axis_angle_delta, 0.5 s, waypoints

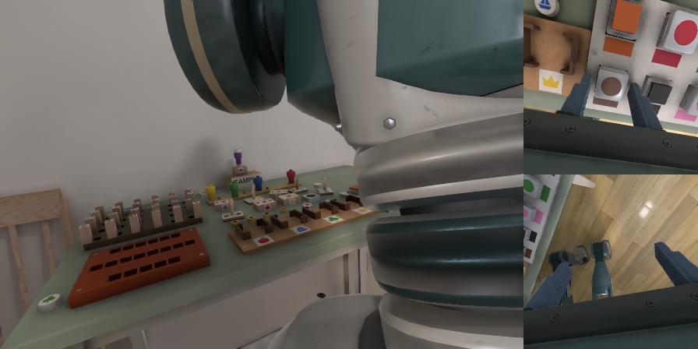R 384 -271 236, 0 0 -100, 0 -100 0, 110. L 370 32 35, 13 13 -98, 71 -70 0, 48. Base. Camera -240 80 211, 91 37 -20, 36 -93 -10

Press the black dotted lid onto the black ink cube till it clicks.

right position: 0.0 0.0 0.0
left position: 0.2 0.8 6.5; rotation: -0.12 0.02 0.99 20.4
base: 0.0 0.0 0.0
